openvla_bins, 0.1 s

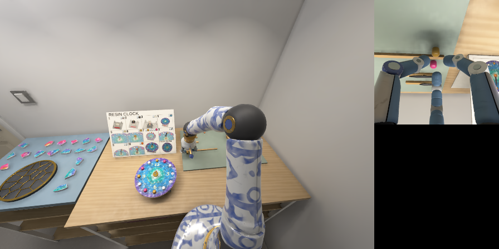R 3 162 816, -6 56 83, -93 -33 16, 26, tips 0 -21 147, 18 11 147, -18 11 147. Base. Camera 704, 0 -77 -64

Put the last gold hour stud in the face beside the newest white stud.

128 128 128 128 128 128 47 128 128 128 128 128 128 128 128 128 128 128 128
